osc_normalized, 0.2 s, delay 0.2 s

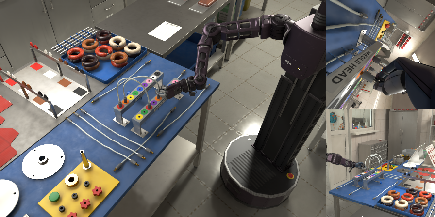R 647 -323 147, 45 -86 -25, 89 46 0, 0, tips 13 35 104, 21 45 106, 5 41 104, -8 34 52, -17 33 47. Base. Camera 1190 496 1077, -39 -56 -73, -82 57 0

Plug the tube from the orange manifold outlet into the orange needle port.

[-0.005, -0.003, -0.038, 0.000, 0.000, 0.000, 1.00, 0.001, 0.023, -0.008, -0.001, -0.015, -0.007, 0.002, -0.014, -0.008, 0.000, -0.001, -0.007, -0.001, 0.007, -0.011, 0.000, 0.000, 0.000]
